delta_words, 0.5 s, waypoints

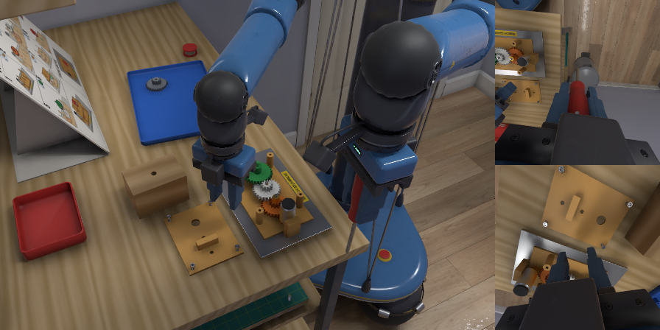R -38 644 551, 0 100 1, -87 0 49, 30. L 151 488 404, 0 100 0, 34 0 -94, 27. Base. Camera 723, 0 72 70, 100 0 0

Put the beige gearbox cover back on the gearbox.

R left 34 down 14 near 52 tipnear 1 cw 34 L right 0 close 26 B500500500
